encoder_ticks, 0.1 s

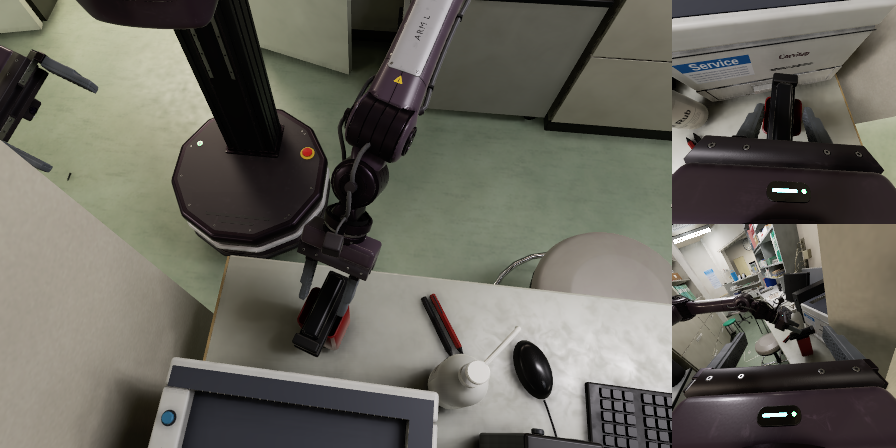R joints 25 30 -12 132 -60 -5 -98, 432 26 407, 32 94 -12, 91 -34 -24, 110. L joints 98 85 -111 106 -34 -5 -89, 566 377 181, 64 -20 -74, -29 -96 1, 55. Torso joints 660. Camera 748 452 902, -39 -9 -91, -13 99 -4
2327,2394,1910,3551,1370,1990,932,110,3158,3011,784,3254,1658,1996,1034,55,660

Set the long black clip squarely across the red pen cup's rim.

2327,2394,1910,3551,1370,1989,932,110,3184,3064,814,3297,1600,2003,1031,55,660
